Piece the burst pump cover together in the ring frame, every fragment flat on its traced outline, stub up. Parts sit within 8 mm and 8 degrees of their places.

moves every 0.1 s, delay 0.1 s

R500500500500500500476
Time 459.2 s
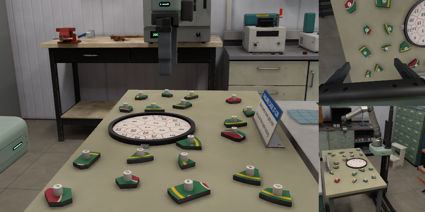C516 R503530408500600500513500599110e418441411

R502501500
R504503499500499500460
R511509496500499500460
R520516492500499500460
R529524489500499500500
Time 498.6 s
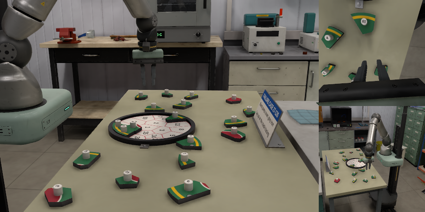C516 R488573565500600500400500492024e446452509

B499556500
B500551499
B499545499
B499538500
B500531500
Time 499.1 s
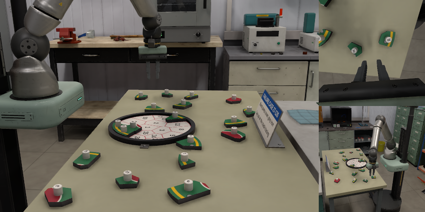C516 R491573593500600500400500492024e449452539

B499523500
B499514500
B500505500
hold
hold
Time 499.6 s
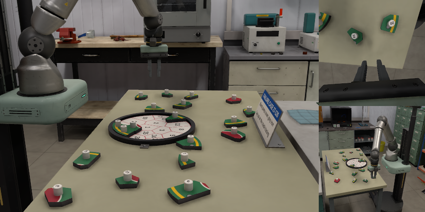C516 R492573602500600500400500492024e450452550

hold
hold
hold
R502500497500504500508
R504500491500508500500
R509500480500511500500
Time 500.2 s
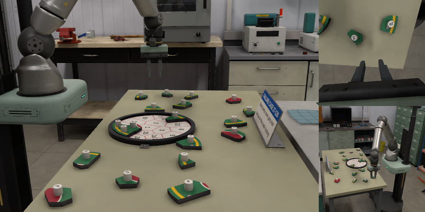C516 R492573601500600500400500497032e450452550

R515500469500515500500
R520500460500516500500
R522500454500516500500
R522500452500516500500
R523500452500516500500
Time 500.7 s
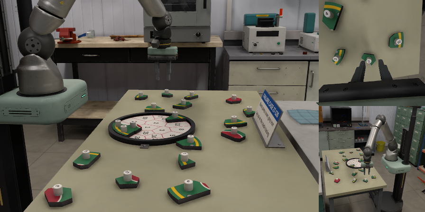C516 R502573580500600500403500525032e450451542

R523502453500516500500
R523505452499516500500
R522508454499516500500
R521511457500516500500
R516512467500515500500
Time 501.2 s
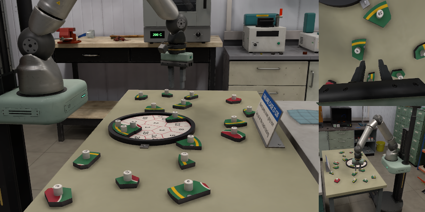C516 R515576554500600500416500554032e454453533

R510511478500514500500
R505508489499509499500
R502506495
R501503500500500500500
hold
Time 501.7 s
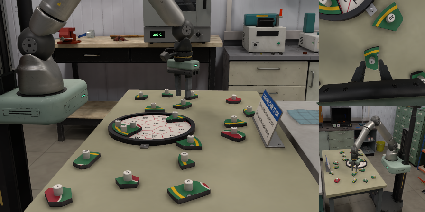C516 R519580545500600500426500567032e458456530

hold
hold
R500504501
R500509501
R500512501
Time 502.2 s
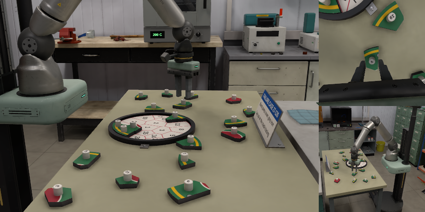C516 R519582546500600500426500567032e459457530

R500512501500500500493
R500510500
R500506500
R500503500
hold
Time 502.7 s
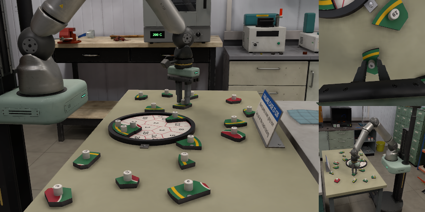C516 R519587546500600500426500567025e462459530

hold
R500500500500500500475
hold
hold
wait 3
R500492500500501500500
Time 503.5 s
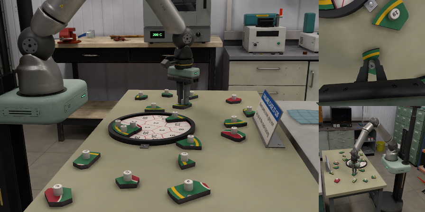C516 R519587546500600500426500567016e462460530

R500482499500503500500
R496474495500508500500
R491470491500513500500
R485476484500516500500
R480485478500518500500
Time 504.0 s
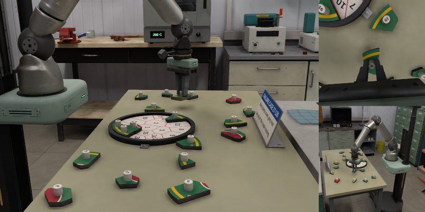C516 R517577544500600500434500576016e455454530

R477493475500519500500
R476497474500518500500
R475500474500518500500
R476500474500518500500
R476499475500518501500
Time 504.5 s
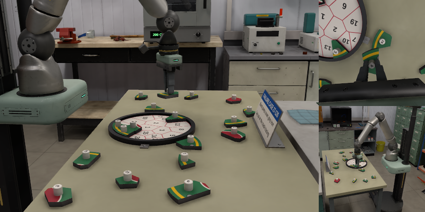C516 R504573530501600500465500594016e444446527

R476499474500519501500
R475500474500519500500
R476500474500518500500
R476499474500518500500
R476499474500518500500
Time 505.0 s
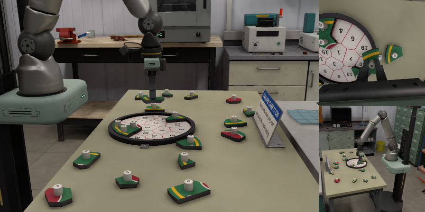C516 R491573516500600500500500600016e436443524

R476499474500518500500
R476500474500518501500
R476502475500518501500
R478505476500518500500
R483509481499518500500
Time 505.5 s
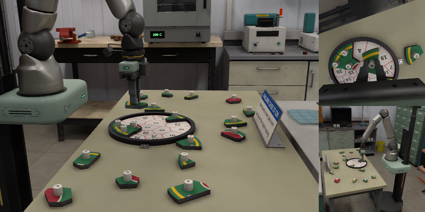C516 R477573501500600500535500594016e429440521

R488511488499516500500
R494512495500509500500
R498512498500504500500
R500510499
R500506500
